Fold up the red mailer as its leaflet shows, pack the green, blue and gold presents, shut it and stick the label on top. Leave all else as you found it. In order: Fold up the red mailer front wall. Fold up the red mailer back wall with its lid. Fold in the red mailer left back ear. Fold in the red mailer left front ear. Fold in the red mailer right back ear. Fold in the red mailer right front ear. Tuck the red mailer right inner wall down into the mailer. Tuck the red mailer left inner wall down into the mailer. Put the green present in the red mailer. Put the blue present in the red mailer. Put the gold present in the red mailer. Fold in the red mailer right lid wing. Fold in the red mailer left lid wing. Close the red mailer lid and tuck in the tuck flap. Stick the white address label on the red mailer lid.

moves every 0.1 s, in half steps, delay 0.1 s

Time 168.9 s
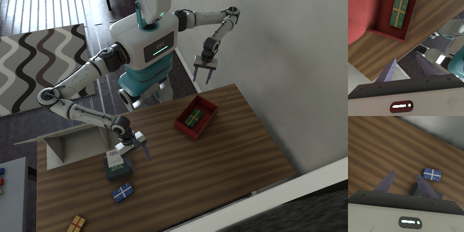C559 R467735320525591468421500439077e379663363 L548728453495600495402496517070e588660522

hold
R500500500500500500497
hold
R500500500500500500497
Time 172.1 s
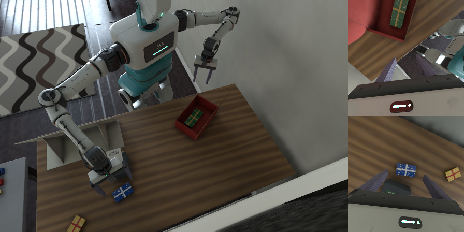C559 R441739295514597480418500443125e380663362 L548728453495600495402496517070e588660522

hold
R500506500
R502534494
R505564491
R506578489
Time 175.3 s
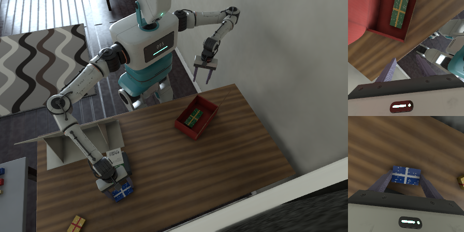C559 R442759292514597480418500443094e387665358 L548728453495600495402496517070e588660522

R501410521
R514408537500498500500
R531426554500494500500
R553452568500492500500
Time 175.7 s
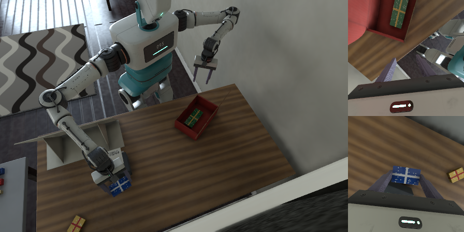C559 R443740297514597480418500443094e380663362 L548728453495600495402496517070e588660522

R566476577502494501500
R574490578503494500500
R575498579501492498500
R574500580501492498500
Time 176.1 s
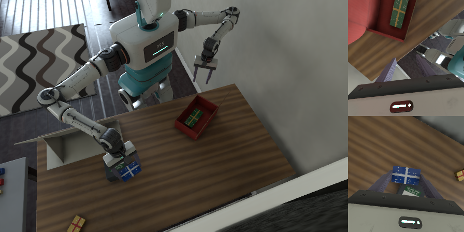C559 R456733313515597480421499439094e380662362 L548728453495600495402496517070e588660522

R574498580502492501500e536488475 Le499500502
R575498579502492501500e543486473
R576498577501492498500e548484472
R575500579501492498500e558492470
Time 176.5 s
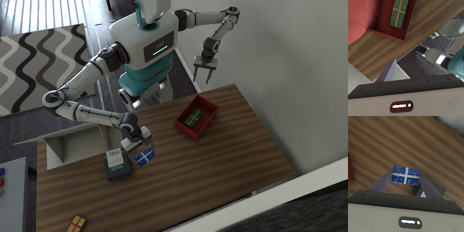C559 R472733331515597481425499434094e388661357 L548728453495600495402496517070e588660522

R575498579501492498500e568490470
R574500580501492498500e577486472
R574498578500492500500e585488474
R574496578500492500500e593492477
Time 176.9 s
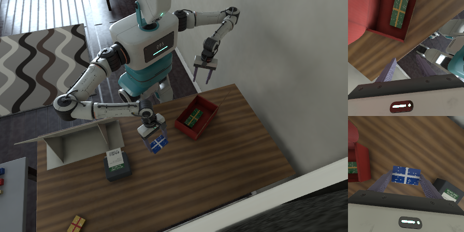C559 R488733349517597482429500430094e403658351 L548728453495600495402496517070e588660522

R575498579501492498500e593492483
R574498580501494498500e598492490
R572498579503494500500e601494496
R574498578503492500500e600494504
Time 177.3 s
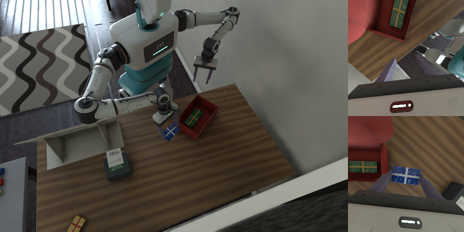C559 R504733367518597483432499426094e425656348 L548728453495600495402496517070e588660522

R575498579501492498500e605494513
R575498579500492497500
R575498579500492500500
R574498578500492500500
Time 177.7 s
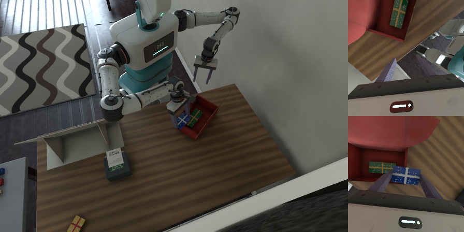C559 R520732385519597484437500423094e448655351 L548728453495600495402496517070e588660522

R574504578501492498500e593502541
R570516575501492498500e588504548
R553518556e564508539
R523508526e524512515
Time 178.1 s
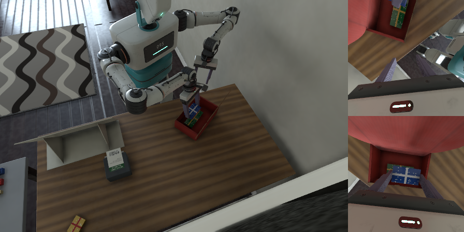C559 R536734402519597486441499419094e469655361 L548728453495600495402496517070e588660522

R505500504e502504501
hold
hold
hold
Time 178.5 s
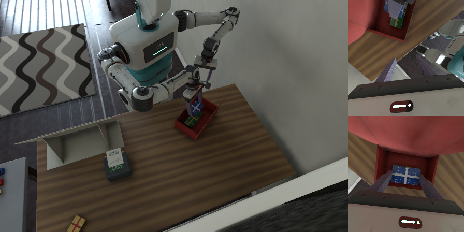C559 R539735405519597486442500419094e473657363 L548728453495600495402496517070e588660522

hold
hold
R498500499
hold
hold
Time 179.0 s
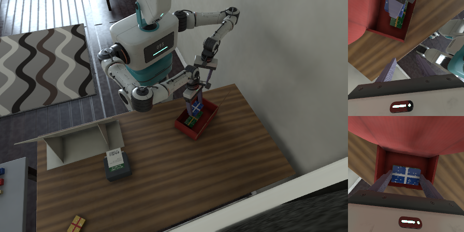C559 R539735405520597486442500419094e472657363 L548728453495600495402496517070e588660522

hold
R500536500
R499570502
R499580502
R500574500
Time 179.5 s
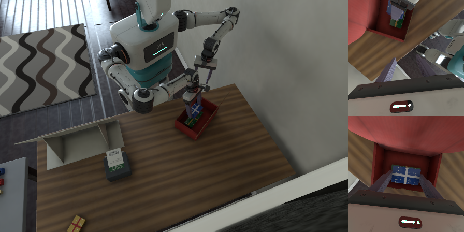C559 R538742405519597486442500419094e473661363 L548728453495600495402496517070e588660522

R499562502
R500546500e505522507
R502524501e505506504
R500508500
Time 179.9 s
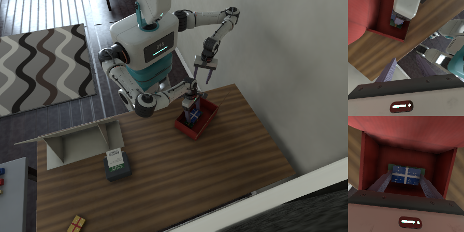C559 R538756405519597486442500419094e474669364 L548728453495600495402496517070e588659522

hold
hold
R500502500500500500513
hold
hold
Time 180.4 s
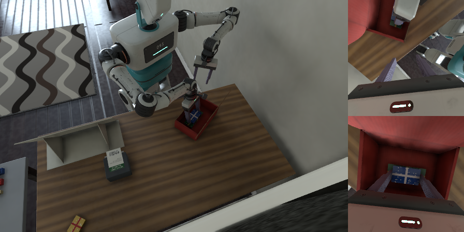C559 R539757405520597486442500419094e475669365 L548728453495600495402496517070e588660522

hold
R500496500
R499476502
R500454500
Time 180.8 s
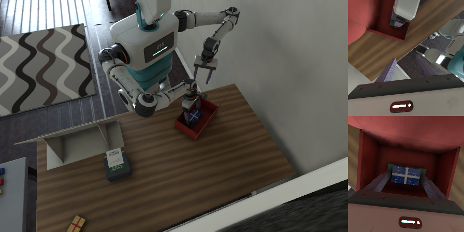C559 R538757405520597486442500419108e475669365 L548728453495600495402496517070e588660522

R500434500
R498422499
R498414499
R500420500e493454497
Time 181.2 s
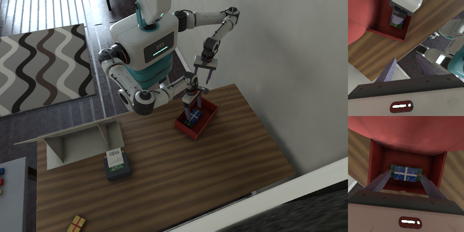C559 R538744405520597486442500419108e473662363 L548728453495600495402496517070e588660522

R500452500e496468499
R500484500
hold
hold
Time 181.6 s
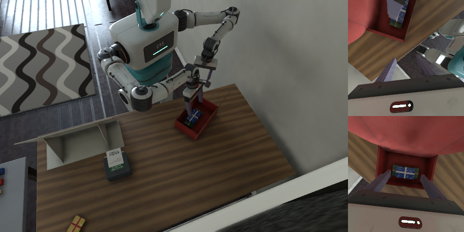C559 R538732405520597486442500419108e472655363 L548728453495600495402496517070e588660522

hold
hold
R502502501
hold
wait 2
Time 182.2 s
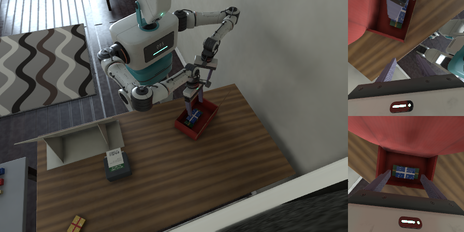C559 R539732406520597486442500419108e472655363 L548728453495600495402496517070e588660522

R467500468498508499475
R434500436496518499500
R421500423496522499500e417490456
R422502424496520499500e415490462
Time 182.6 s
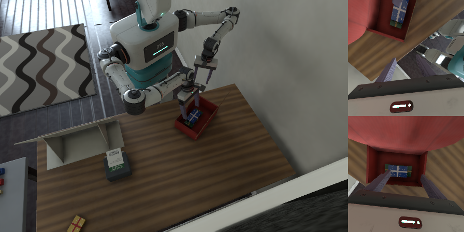C559 R529732396519597482435499424102e465655358 L548728453495600495402496517070e588660522

R421500426494520501500
R422500424494520501500
R422502424496522499500
R422502424496522499500e408500487
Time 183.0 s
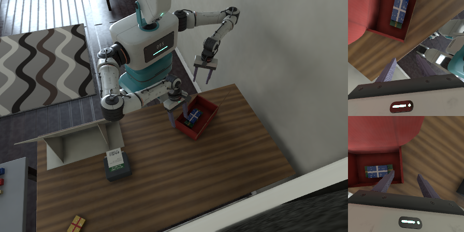C559 R513733379517596476424498435083e446654350 L548728453495600495402496517070e588660522

R421500426494520501500e405496493
R424498426494520501500
R424500426496520502500
R422502424494522501500
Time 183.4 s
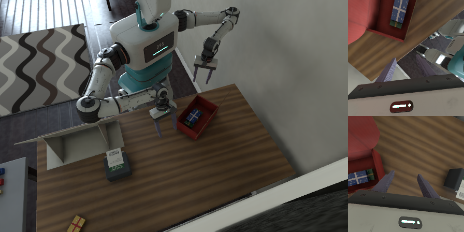C559 R496733363514595471415497448083e424655348 L548728453495600495402496517070e588660522

R422502424494522501500
R421500426496520499500e413508525
R421500426496520499500
R422500424494520501500
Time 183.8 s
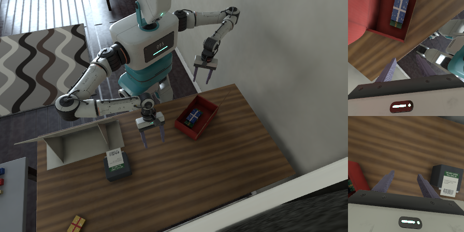C559 R479733345510594466408496462083e403657351 L548728453495600495402496517070e588660522

R422502424494520501500
R424500426496522499500
R424500426496522499500
R422500424493520499500
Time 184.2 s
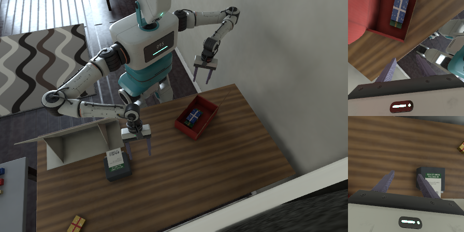C559 R462733329505592462403496477083e386661358 L548728453495600495402496517070e588660522

R422500424493520499500
R422500424496522499500
R423500427496522499500
R423500427494520501500
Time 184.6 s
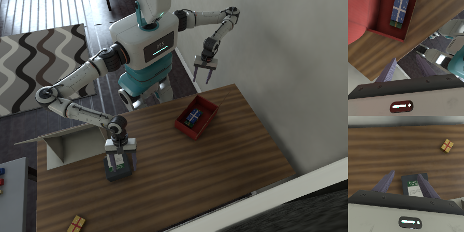C559 R446733311499591459400496493083e377663365 L548728453495600495402496517070e588660522

R422500424493520499500
R422500424494520498500
R422500424496520499500
R424500426494520501500
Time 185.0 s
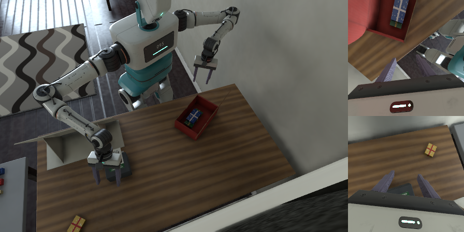C559 R429733294494590456400497509083e373664368 L548728453495600495402496517070e588660522

R425500427494520501500
R424500426493520499500
R424500426493522499500
R424504426496520499500
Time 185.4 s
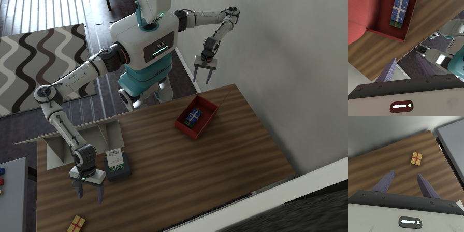C559 R412733278487588454403498524083e374664367 L548728453495600495402496517070e588660522

R433520427496518499500
R441532437494516501500
R466524462
R490508487
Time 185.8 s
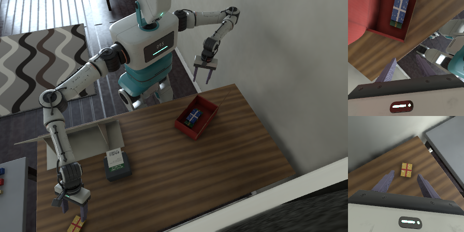C559 R398738263482587454407500536083e381664362 L548728453495600495402496517070e588660522

hold
hold
hold
hold
R496534489
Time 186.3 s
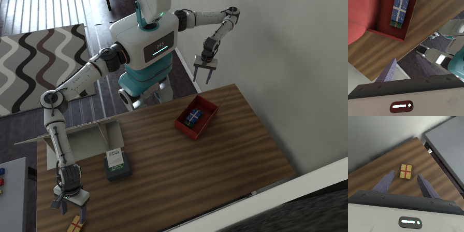C559 R398738262482587453407500536083e382664361 L548728453495600495402496517070e588660522

R492568478
R491580472
R492576475500498500477
R494564479
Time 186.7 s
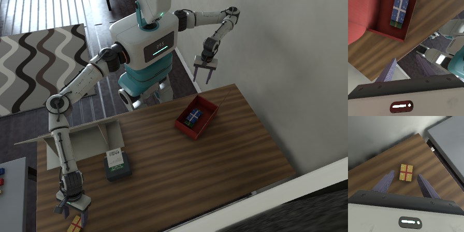C559 R397750258481587454407500536083e388667358 L548728453495600495402496517070e588660522

R493550484
R496526492
R500508497
hold
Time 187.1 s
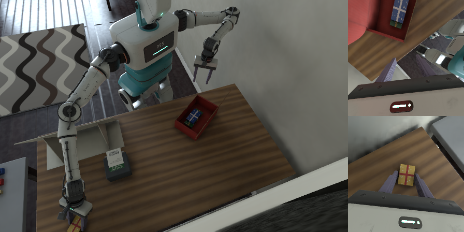C559 R395761255482587453406500535060e396673354 L548728453495600495402496517070e588660522

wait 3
R500500500500500500497
R500500500
hold
hold
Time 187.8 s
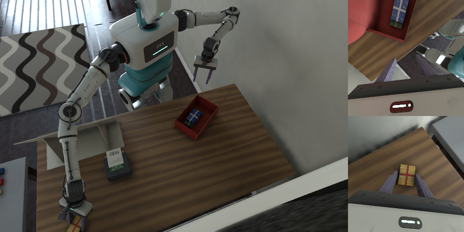C559 R395761255482587453406500535058e396673354 L548728453495600495402496517070e588660522

R500500500500500500497
hold
R500500500500500500497
hold
R500500500500500500497
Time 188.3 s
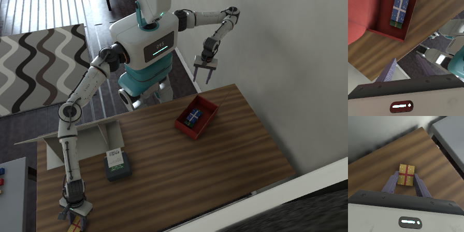C559 R395761255482587453406500535051e396673354 L548728453495600495402496517070e588660522

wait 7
R500490503
R504476508
R504456514
R508438519
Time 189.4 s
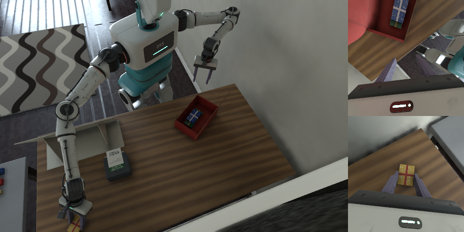C559 R396757256482587453406499535051e394671355 L548728453495600495402496517070e588660522

R513424528
R523416539
R537422550
R555442562
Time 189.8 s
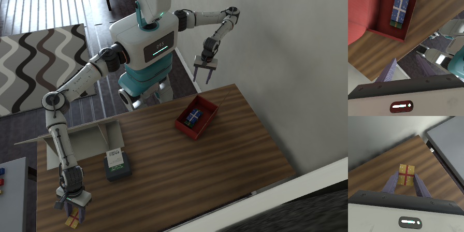C559 R400740263482586453406500535051e383665361 L548728453495600495402496517070e588660522

R567466570
R575486573
R576500574
R578506576
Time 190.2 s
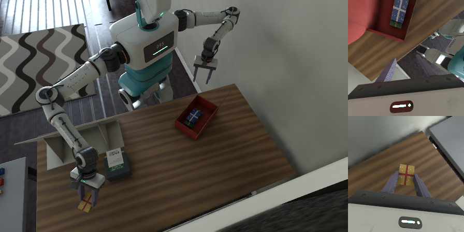C559 R414734279482586453406500535051e376664365 L548728453495600495402496517070e588660522

R578506576
R579506574
R579506574
R579504574e527498476
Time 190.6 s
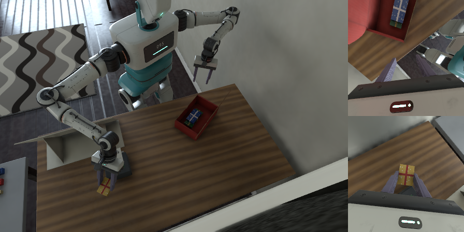C559 R430735296482586453406500535051e378664364 L548728453495600495402496517070e588660522

R578502576e534494474 Le499496502
R576500574e540498470
R576500574501492498500e538500472
R576498574501480498500e535498479
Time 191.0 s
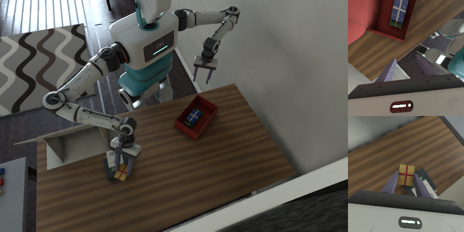C559 R447735312482586453406500535051e385664359 L548728453495600495402496517070e588659522

R576496574500472500500
R575498576502468501500
R576498574503468500500
R575498573501468498500
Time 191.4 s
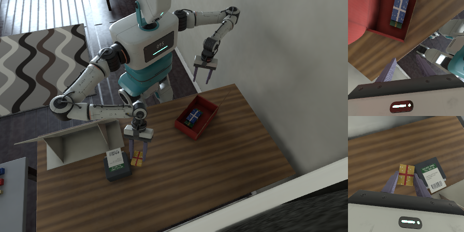C559 R463734330493586450401500514051e393664355 L548728453495600495402496517070e588659522

R576496574500468500500e559496475
R575496576500470500500e571492475
R576496574500470500500
R576496574503468500500
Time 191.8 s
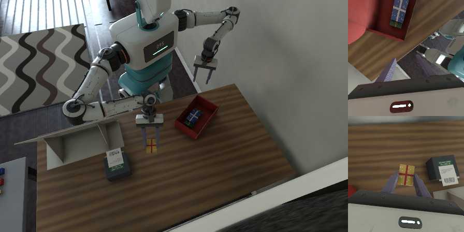C559 R479733346505586449400500490051e407663350 L548728453495600495402496517070e588659522

R576496574503468500500
R575498576500468500500e589500492
R576498574500468500500e589498498
R577496573501468498500e589496505
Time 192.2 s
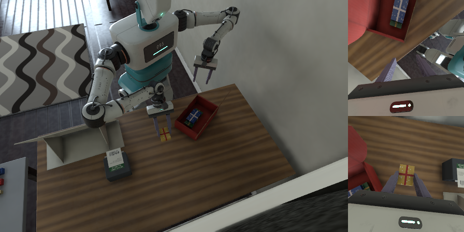C559 R496733364516586452406499466051e426664347 L548728453495600495402496517070e588660522

R577498573501470498500
R577498573500470500500
R577496573500468500500
R577498573501468498500e575496522
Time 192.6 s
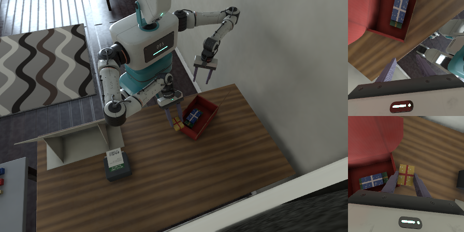C559 R513732380527586457416499446051e446664350 L548728453495600495402496517070e588660522

R576498572501468498500
R577498573500468500500
R576504572500468500500
R574514570501470498500
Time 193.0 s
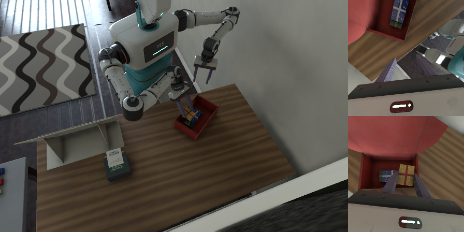C559 R529732397536587465432499427051e462664357 L548728453495600495402496517070e588660522

R555516552501478498500e543508527
R525508526e520502514
Re503500503
R498500499
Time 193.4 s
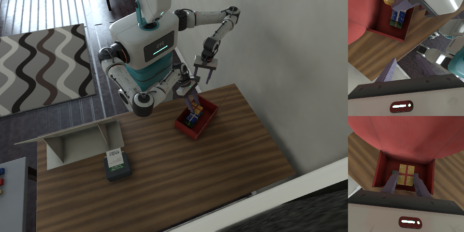C559 R539734406540587470441499419051e472665363 L548728453495600495402496517070e588659522

hold
R500514500
R500544500
R502562501
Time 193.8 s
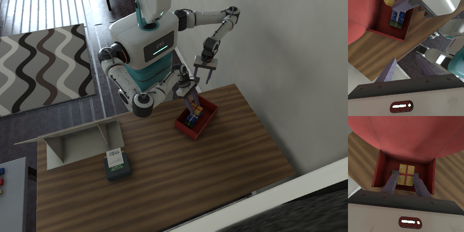C559 R538737406540587471441500419051e472666363 L548728453495600495402496517070e588659522

R502564501e502532504
R500556500e500526503
R500542500e499522502
R499526502e499516502
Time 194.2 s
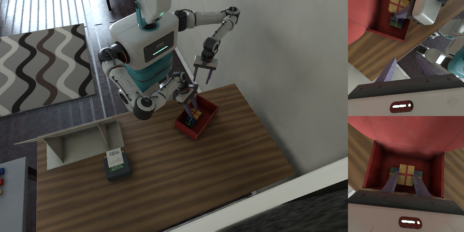C559 R539750406540587470441500419051e472673364 L548728453495600495402496517070e588660522

R499510502e500504500
R500502500
hold
hold
R500500500500500500513
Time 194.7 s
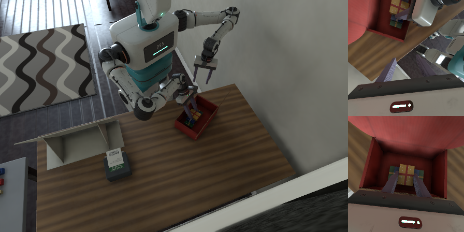C559 R539752406540587470441500419051e473675364 L548728453495600495402496517070e588660522

hold
hold
hold
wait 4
R501484498
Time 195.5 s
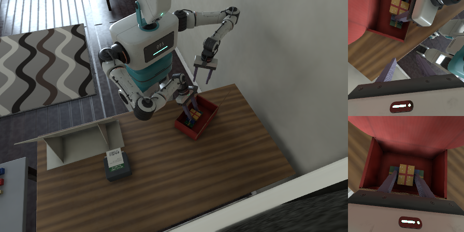C559 R539752406540587470441500419064e473675364 L548728453495600495402496517070e588660522

R501454498
R500426500
R499406502e498448493
R500422500e496450492
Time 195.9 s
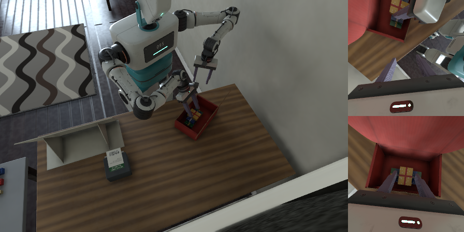C559 R539743406541586471441500419064e472671363 L548728453495600495402496517070e588660522

R500462500
hold
hold
hold
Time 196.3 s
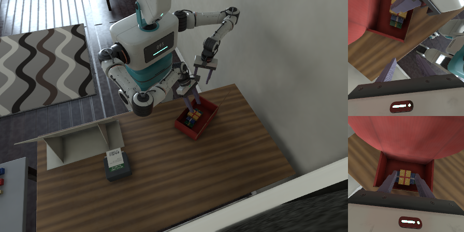C559 R539732406541587471441500419064e472664362 L548728453495600495402496517070e588660522

R500502500 B496500502
B484500509
B469499519
B456499526
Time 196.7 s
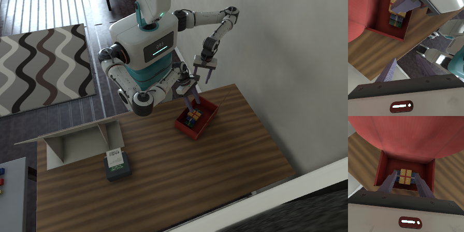C559 R538733408541587471442500418064e471664365 L547728456495600496401496516070e585660525

B448499530
R499500502500498500500 L500500503 B447499531
R500500500 B453499528
R501500498 B465499521
